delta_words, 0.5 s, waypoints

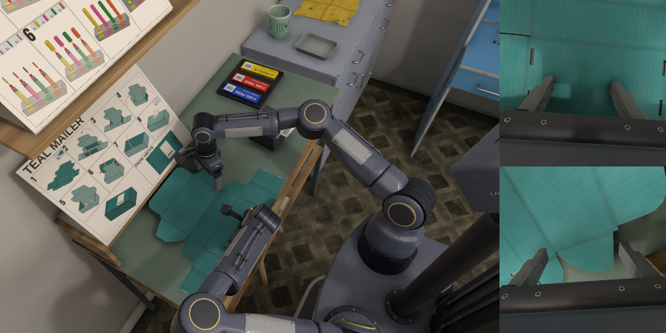R -177 1036 663, -6 99 -11, -62 5 78, 100. L -85 1060 465, -39 89 23, 50 0 86, 80. Base. Camera 1928, -3 83 56, 100 4 0

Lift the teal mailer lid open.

R right 9 down 7 near 5 tipnear 1 tipright 2 close 3 L left 1 down 12 tipright 1 open 1 B500500500
